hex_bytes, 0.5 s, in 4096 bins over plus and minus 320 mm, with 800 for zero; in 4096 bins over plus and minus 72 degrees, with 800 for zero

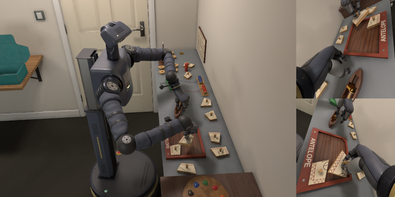R 168 1091 1164, 0 100 2, 44 -2 90, 1, tips 15 35 124, 16 56 125, 7 45 62, -10 43 56, -22 42 51. L 157 1101 1436, 1 100 -3, -64 2 77, 14, tips 15 -26 124, 15 -68 125, 6 -44 74, -10 -40 66, -22 -39 60. Base. Camera 1976, -3 57 82, 100 5 0

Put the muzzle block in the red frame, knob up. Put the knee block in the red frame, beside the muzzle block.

9E88B98947E78044D8FFF80080080080080080080080080080080080080080080054EA1A7EE7FD8046EDDAA800800800800800800800800800800800800800800800800800800
